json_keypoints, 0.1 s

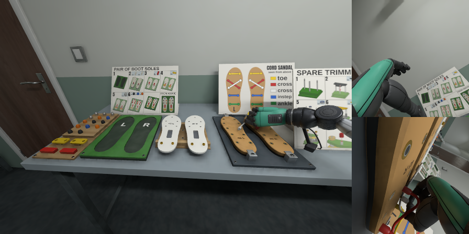R 732 -289 59, 94 8 -33, -13 98 -13, 0, tips 18 38 107, 19 52 109, 6 45 62, -10 43 56, -22 42 51. L 473 236 454, 76 1 -65, -65 0 -76, 96, tips 15 12 123, 21 -106 124, 4 -106 125, -13 -107 122, -28 -104 102. Base. Head 5 10. Camera 232 9 324, 88 8 -47, 8 -100 -3
{"right": {"points": [619.2, -298.6, 98.4, 733.6, -298.7, 60.6, 731.0, -279.0, 58.1], "thumb": [18.1, 38.3, 106.7], "index": [18.9, 52.5, 108.6], "middle": [6.2, 44.9, 62.3], "ring": [-10.0, 43.1, 55.7], "little": [-21.9, 41.5, 51.0]}, "left": {"points": [382.3, 235.6, 532.5, 435.1, 236.0, 410.1, 511.0, 236.6, 497.8], "thumb": [15.1, 12.0, 123.1], "index": [21.1, -105.7, 124.2], "middle": [4.0, -106.2, 125.3], "ring": [-12.5, -106.9, 121.5], "little": [-28.1, -104.4, 102.2]}, "base": [0.0, 0.0, 0.000], "head": [0.085, 0.183]}

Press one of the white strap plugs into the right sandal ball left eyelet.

{"right": {"points": [617.9, -298.9, 87.2, 731.8, -298.8, 48.0, 729.1, -279.1, 45.5], "thumb": [20.2, 57.0, 94.6], "index": [22.9, 34.4, 94.6], "middle": [6.2, 44.2, 63.1], "ring": [-9.9, 42.7, 55.7], "little": [-21.5, 41.4, 51.2]}, "left": {"points": [383.9, 235.3, 532.1, 436.5, 235.5, 409.7, 512.5, 236.0, 497.3]}, "base": [-0.1, 0.0, 0.000], "head": [0.083, 0.184]}
